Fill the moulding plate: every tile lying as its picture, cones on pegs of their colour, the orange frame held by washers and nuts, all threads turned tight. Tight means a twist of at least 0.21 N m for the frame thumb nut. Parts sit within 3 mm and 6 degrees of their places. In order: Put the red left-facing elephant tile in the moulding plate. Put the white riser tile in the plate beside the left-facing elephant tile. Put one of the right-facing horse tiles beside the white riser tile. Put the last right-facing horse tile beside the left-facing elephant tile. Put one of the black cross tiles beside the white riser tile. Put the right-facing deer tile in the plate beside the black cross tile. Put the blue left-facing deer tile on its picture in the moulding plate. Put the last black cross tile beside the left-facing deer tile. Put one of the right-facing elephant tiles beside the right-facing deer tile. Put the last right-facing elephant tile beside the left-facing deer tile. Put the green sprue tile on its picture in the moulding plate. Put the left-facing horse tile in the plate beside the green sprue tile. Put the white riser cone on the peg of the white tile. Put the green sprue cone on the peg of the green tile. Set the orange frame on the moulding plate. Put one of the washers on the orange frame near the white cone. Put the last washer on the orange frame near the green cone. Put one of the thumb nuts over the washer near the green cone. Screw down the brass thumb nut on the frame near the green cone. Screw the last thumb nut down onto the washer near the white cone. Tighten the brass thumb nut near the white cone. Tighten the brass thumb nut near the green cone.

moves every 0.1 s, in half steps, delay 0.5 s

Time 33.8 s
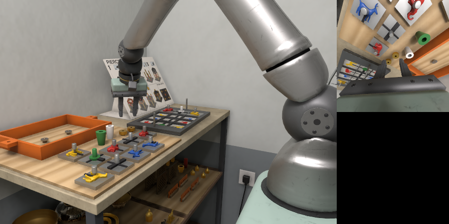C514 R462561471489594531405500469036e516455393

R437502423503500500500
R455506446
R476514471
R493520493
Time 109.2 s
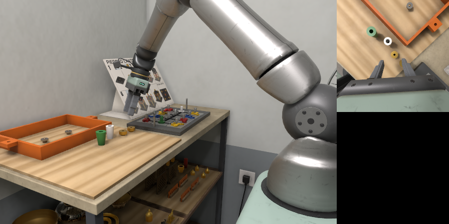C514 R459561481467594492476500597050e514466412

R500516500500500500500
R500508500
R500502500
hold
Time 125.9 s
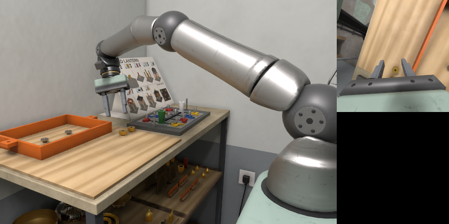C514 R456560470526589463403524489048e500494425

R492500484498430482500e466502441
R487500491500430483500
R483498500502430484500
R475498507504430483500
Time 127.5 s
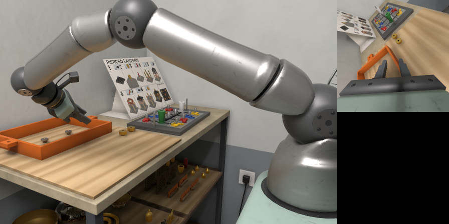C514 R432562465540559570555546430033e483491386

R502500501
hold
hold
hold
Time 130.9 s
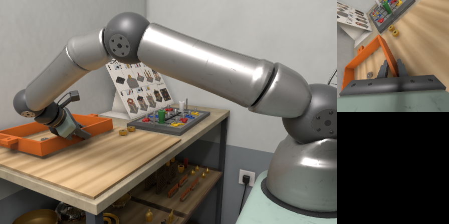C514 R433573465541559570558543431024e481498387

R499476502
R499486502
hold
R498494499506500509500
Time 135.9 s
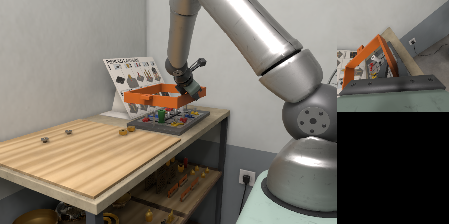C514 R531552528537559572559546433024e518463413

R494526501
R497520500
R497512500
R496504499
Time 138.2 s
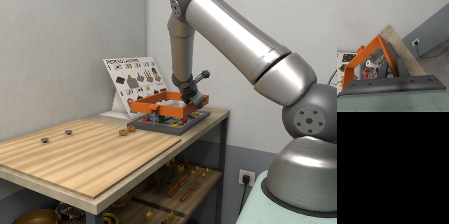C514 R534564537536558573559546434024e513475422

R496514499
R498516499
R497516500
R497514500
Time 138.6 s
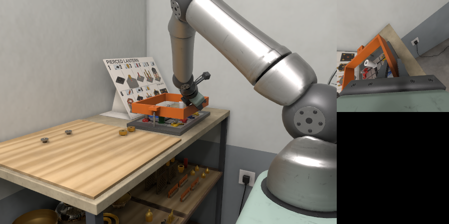C514 R534566537535559572559546434024e512476423

R496510502e489516502
R497504500e493512503
Re493508500
R498496499e497504500
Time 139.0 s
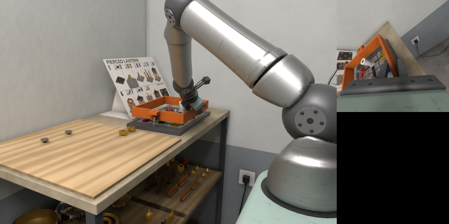C514 R534571537534559573560546434024e509480423

Re494506498
Re490508497
Re490506497
Re490506497
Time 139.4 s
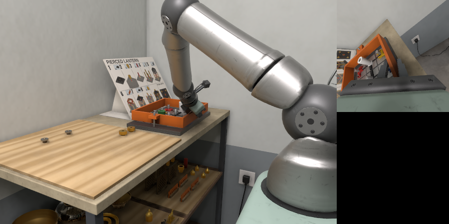C514 R534574536534559573560546435024e508482423

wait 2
R497496500
R497500500
R497502500
R498506503500502500510
R498502503500502500508
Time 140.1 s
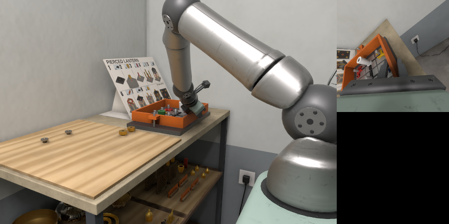C514 R534574537534559573560546435024e508482424

hold
hold
hold
R500492500
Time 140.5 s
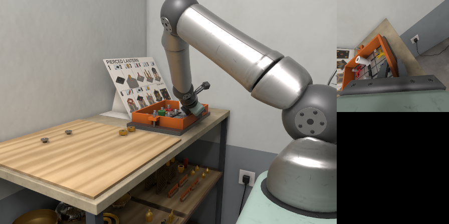C514 R534576536535560572560544434025e509482425

R500476500500500500510
R501450498
R493430495500498500500
R468432487496492499500
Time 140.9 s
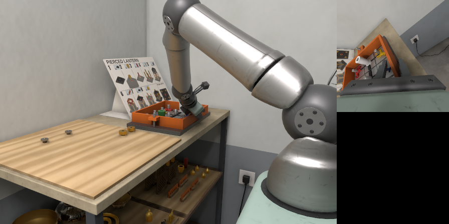C514 R534575537535559573559546434032e508483425

R439450476492486497500
R412472465492482494500
R392492455490476493500
R383500454487476494500
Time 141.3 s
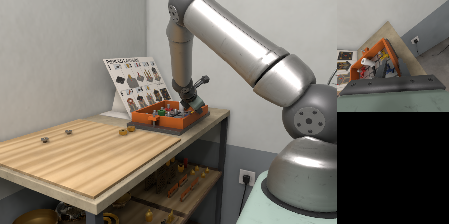C514 R533565537534559573560546435042e514474423

R383500454487476494500
R383502454489474492500
R381502453489474492500
R384502452490476490500
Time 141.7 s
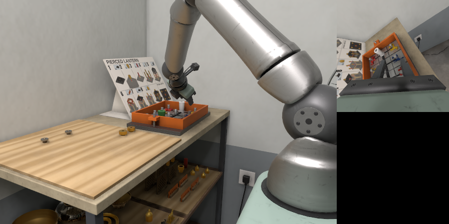C514 R515558529526563573570540441042e518466416

R384500452490476490500
R383500454490476490500
R385502455491476491500
R384502452491476491500
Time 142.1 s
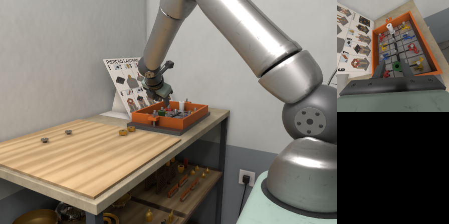C514 R489558518516568571583530453042e517465413

R384500452493476490500
R383500454493476490500
R383502454492476487500
R384502452494476488500
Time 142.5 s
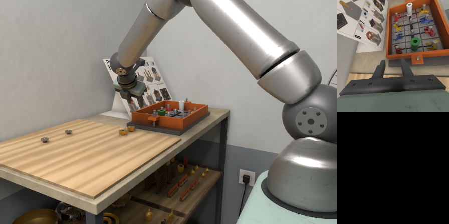C514 R463558508509572568592520467042e512468413

R384502452495476489500
R397506459495478489500
R412516465496482492500
R445530478498488496500
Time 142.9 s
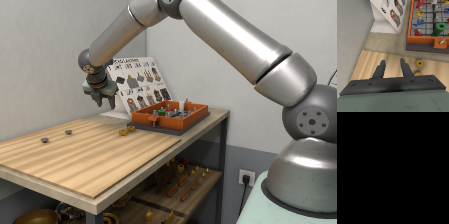C514 R437558497504576565598510484042e503477413

R475540490500494497500
R493534500
R497522500
R500510500
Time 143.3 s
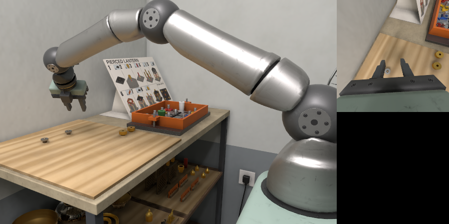C514 R414560488500579562600501499042e493492412

hold
hold
hold
hold
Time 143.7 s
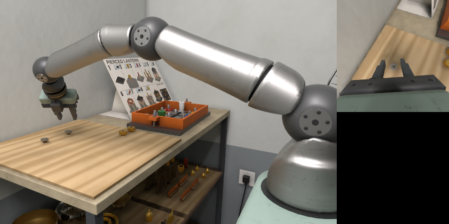C514 R410567486499579562600500502042e490498412

hold
hold
R501502498
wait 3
R502508501
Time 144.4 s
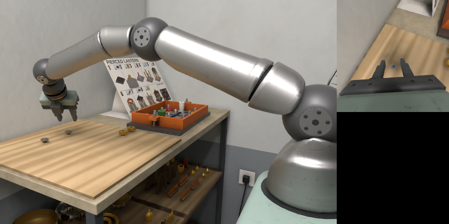C514 R410568486499579562600500502042e490498412

R502520501
R502534501
R501544498
R498538499
R500524500500500500460
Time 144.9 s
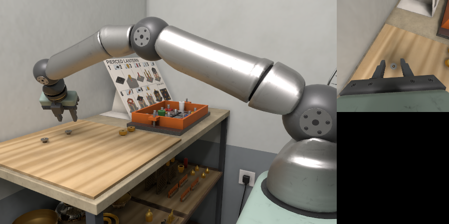C514 R411569486499579562600500502042e490498412

R500510500500500500460
R500502500500500500460
hold
R500498500
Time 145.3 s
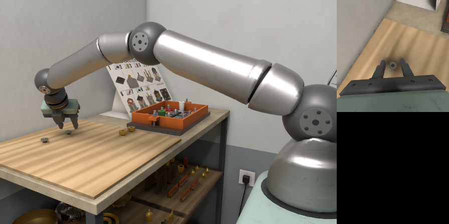C514 R411577486499579562600500502042e489502413

R500490500
R502478501
R510454507
R523436519
R548438539
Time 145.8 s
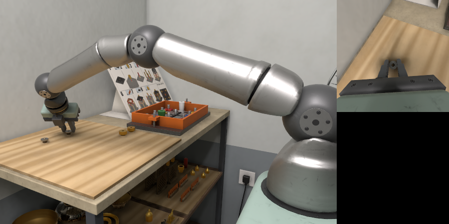C514 R411578486499579562600500502022e488502413

R574458558
R588476570
R593490573
R593496576
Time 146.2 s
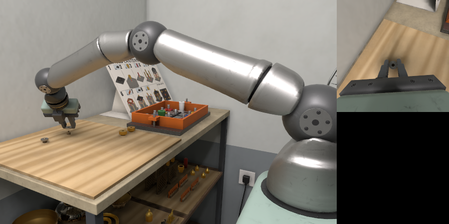C514 R412571487499579562600500502022e491496413

R593496576
R594496574
R594498574
R594496574
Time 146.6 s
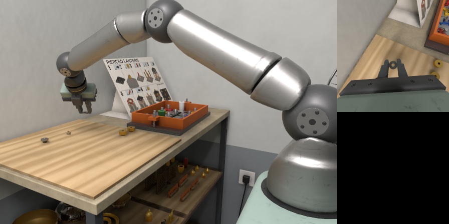C514 R429563500499579562600500502022e502484419

R594496574
R594496574
R593498576
R593496576
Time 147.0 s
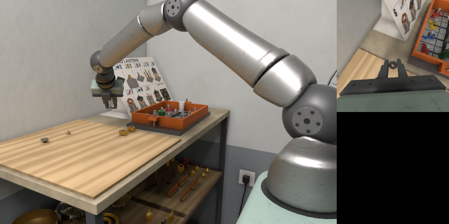C514 R450562517499579562600500502022e514479427

R594496574
R593496573
R592496575
R593496576
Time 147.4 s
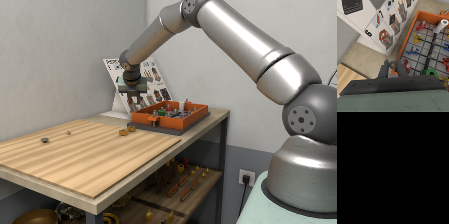C514 R471561534499579561600500502022e525478435

R594496574
R594498574
R592496575
R581498565502500501500
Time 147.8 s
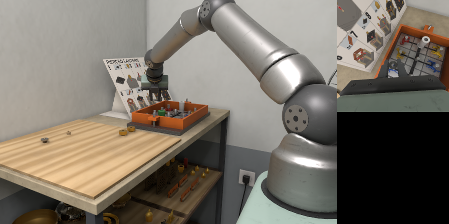C514 R492560551499579561600500502022e537481444

R568498553
R541502532
R517508514
R502512504
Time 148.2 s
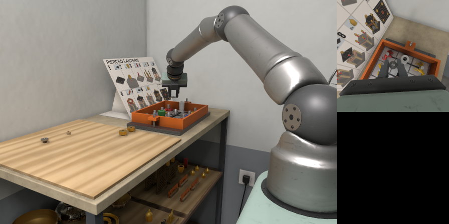C514 R513560568499579561600500502022e550490453

R502514501
R500510500
hold
hold
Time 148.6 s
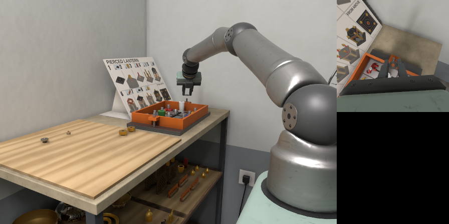C514 R525560578498579562600500502022e555497457

hold
hold
R497500508
R498500516
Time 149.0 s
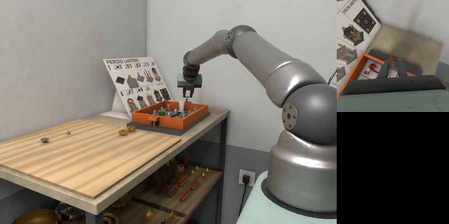C514 R525562578499579562600500502022e555498457

R497500522
R498500523
R498508516
R501514506
R500520500
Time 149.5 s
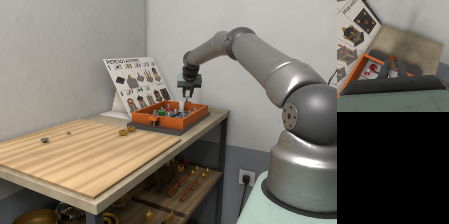C514 R525562580499579562600500502022e554501459

R500528500
R500526500
R500516500
R500506500
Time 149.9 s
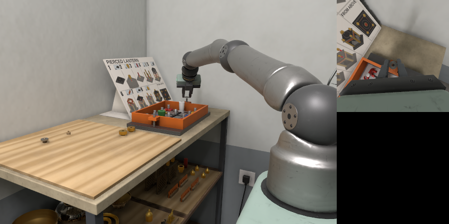C514 R525564583499579562600500502022e552509460

hold
hold
R500504500498500499514
hold
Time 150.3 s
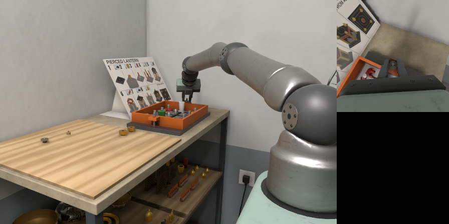C514 R525568583499578562600500502022e552511461

hold
hold
R498498499499500502506
R497486498
R488470489
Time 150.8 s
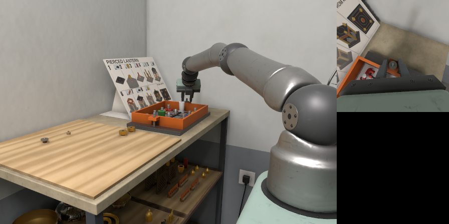C514 R525568583499579562600499502036e552511461

R471462475498498499500
R448470453496496499500
R425486430494496501500
R413496416494496498500
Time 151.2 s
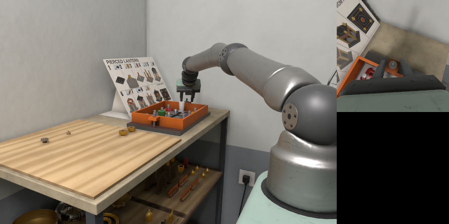C514 R525567583499579561600500502042e552510461

R411502415494496498500e468442465
R408502415493496500500
R408500415493496500500
R406500414493496500500
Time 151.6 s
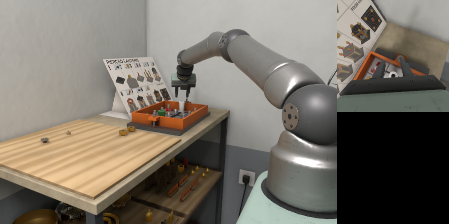C514 R514561573497580559600500504042e549496456

R409502414493496500500
R409500414491496499500
R406500414491496499500
R408500415493498500500
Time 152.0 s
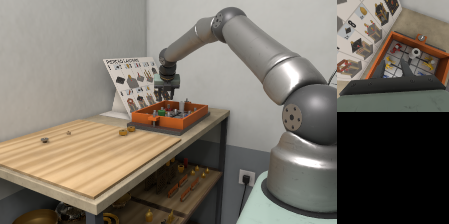C514 R493561553496583556600500507042e541485447

R408502415493496500500
R408502415493496500500
R408500415493496500500
R408500412494496498500
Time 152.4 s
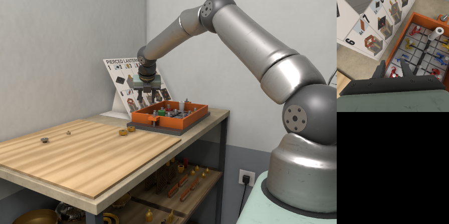C514 R473561534495586551599500510042e531480440

R409500414494496498500
R408500415493496500500
R408502415493496500500
R408502415493496500500
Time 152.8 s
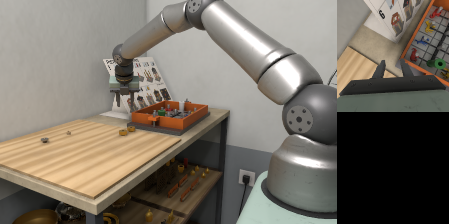C514 R452562515494589546599500513042e521479433

R409500414494496498500
R410500416494496498500
R406502414493496500500
R413502419493496500500
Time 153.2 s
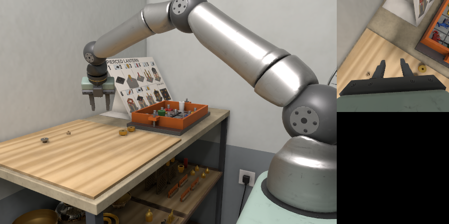C514 R432562496493591541599500516042e510482426

R422502427496496499500
R442514447496496499500
R469530471
R490532490
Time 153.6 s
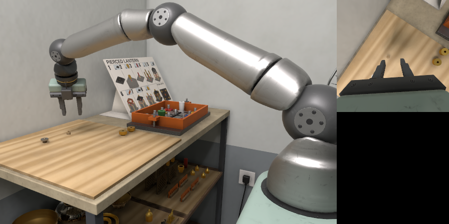C514 R411562476493593536598500519042e497492419

R498524499
R500516500
hold
hold
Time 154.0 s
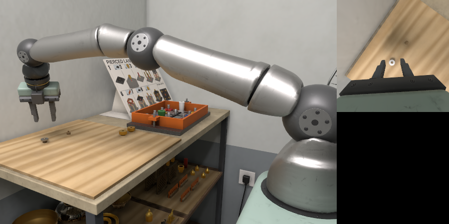C514 R398565464493594533598500521042e487506412

hold
hold
hold
R500508503
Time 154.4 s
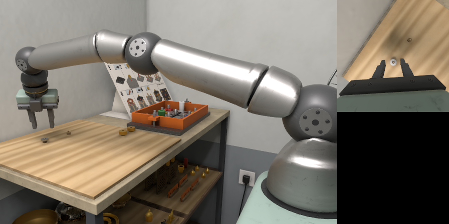C514 R398569464493594533598500521042e487506412

R499520504
R499534504
R500542500
R500536500
R500524500500500500460
R500512500500500500460
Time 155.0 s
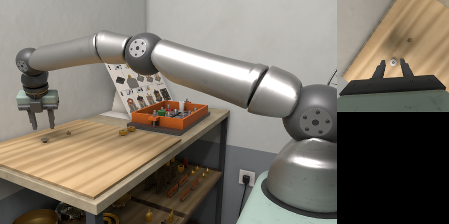C514 R398571464493594533598500521042e486508412

R500502500500500500462
R500500500
R500498500
R500490500
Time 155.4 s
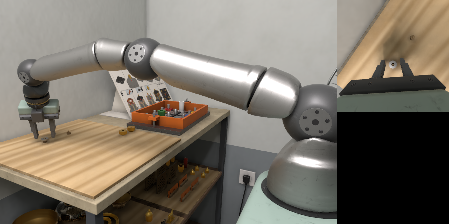C514 R398578464493594533598500521037e486510413

R502484501
R514486505500502500500
R530490514
R562484530500504500500
R592482540500508500500
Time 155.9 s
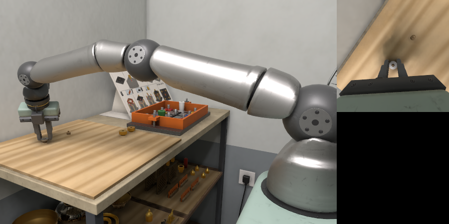C514 R398578464493594533598500521022e486510413

R610478546500510500500e572408536
R611480547500510500500
R614480547498510499500
R616480548498510499500
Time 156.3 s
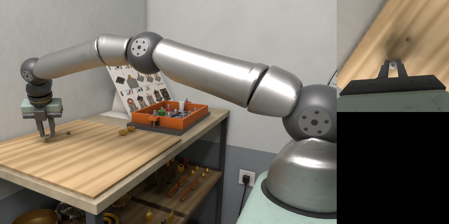C514 R403576467493594533598500520022e492499416

R615480549498510499500
R613480548500510500500
R613480548501510498500
R613478548500510497500
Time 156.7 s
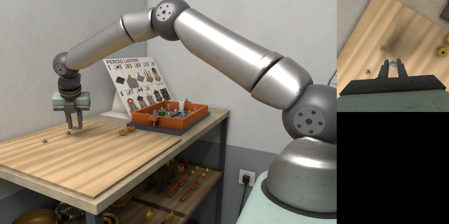C514 R427571477495594534599501513022e508480422

R612478550498510499500
R610480549500508500500
R601482545500508500500
R587486537500508500500
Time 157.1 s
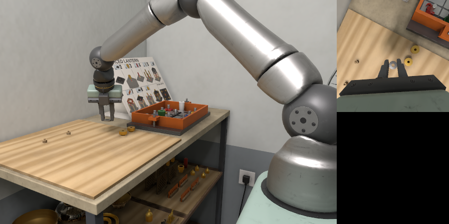C514 R453566488498594534600501505022e523468425

R554494524
R525502510
R507510505
R502516501
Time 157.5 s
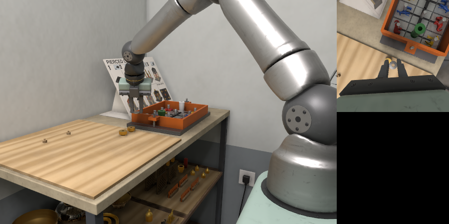C514 R477562499500594534600500498022e537462426

hold
R498504499500502500500
hold
hold
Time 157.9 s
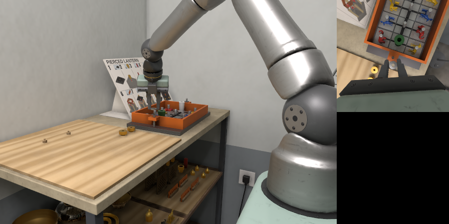C514 R488561503501594534600500496022e541461426

hold
R500500507
R500500514
R501500520
